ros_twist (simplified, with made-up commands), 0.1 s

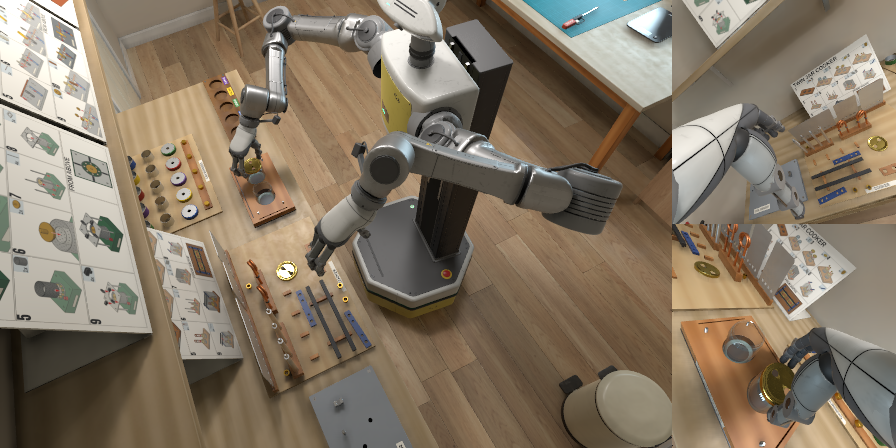R 577 -150 937, 1 0 -100, 80 60 0, 70, tips 12 8 134, 25 94 136, 7 94 135, -11 43 71. L 423 440 1286, 0 0 -100, -96 -26 0, 104, tips 9 10 133, 25 -112 135, 6 -113 135, -11 -113 131. Base. Camera 495 854 2061, -9 -51 -85, -95 30 -8

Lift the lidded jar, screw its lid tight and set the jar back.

right_twist: {linear: {x: 0.000, y: 0.000, z: 0.000}, angular: {x: 0.00, y: 0.00, z: 0.00}}
right_gripper: {position: 0.068}
right_thumb: {thumb_x: -0.001, thumb_y: 0.018, thumb_z: 0.000}
right_index: {index_x: 0.000, index_y: -0.015, index_z: 0.000}
right_middle: {middle_x: 0.000, middle_y: -0.019, middle_z: 0.000}
right_ring: {ring_x: 0.000, ring_y: 0.000, ring_z: 0.000}
left_twist: {linear: {x: 0.000, y: 0.000, z: 0.000}, angular: {x: 0.00, y: 0.00, z: 0.00}}
left_gripper: {position: 0.104}
left_thumb: {thumb_x: 0.000, thumb_y: 0.000, thumb_z: 0.000}
left_index: {index_x: 0.000, index_y: 0.000, index_z: 0.000}
left_middle: {middle_x: 0.000, middle_y: 0.000, middle_z: 0.000}
left_ring: {ring_x: 0.000, ring_y: 0.000, ring_z: 0.000}
cmd_vel: {linear: {x: 0.000, y: 0.000}, angular: {z: 0.00}}
